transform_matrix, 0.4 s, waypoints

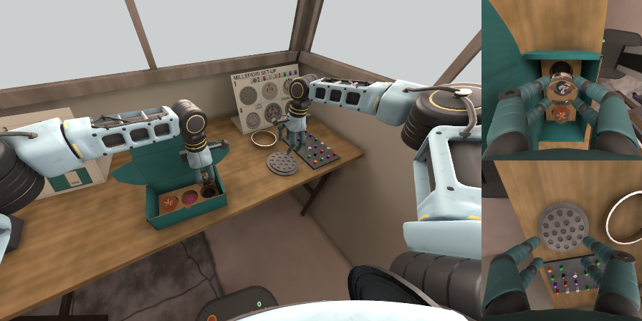R 560 -338 929, 0 0 -100, 100 0 0, 61, tips 19 -39 131, 19 39 131, -19 39 131, -19 -39 131. L 486 9 925, 0 0 -100, -99 -12 0, 29, tips 19 23 130, 19 -23 130, -19 -23 131, -19 23 131. Base. Camera 132 -22 1351, 66 -18 -73, -26 -97 0
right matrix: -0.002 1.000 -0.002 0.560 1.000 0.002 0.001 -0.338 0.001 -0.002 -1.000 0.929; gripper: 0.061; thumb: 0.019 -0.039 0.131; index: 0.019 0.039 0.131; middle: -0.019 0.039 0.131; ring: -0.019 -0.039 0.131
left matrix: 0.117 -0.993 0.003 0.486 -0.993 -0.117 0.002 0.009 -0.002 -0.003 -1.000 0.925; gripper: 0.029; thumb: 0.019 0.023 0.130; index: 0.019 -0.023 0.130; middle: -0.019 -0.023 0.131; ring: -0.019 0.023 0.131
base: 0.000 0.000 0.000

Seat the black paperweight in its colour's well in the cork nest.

right matrix: -0.002 1.000 -0.002 0.560 1.000 0.002 0.000 -0.338 0.000 -0.002 -1.000 0.929
left matrix: 0.117 -0.993 -0.003 0.486 -0.993 -0.117 0.002 0.009 -0.003 0.002 -1.000 0.856; gripper: 0.015; thumb: 0.018 0.011 0.126; index: 0.019 -0.003 0.123; middle: -0.019 -0.002 0.123; ring: -0.019 0.002 0.123
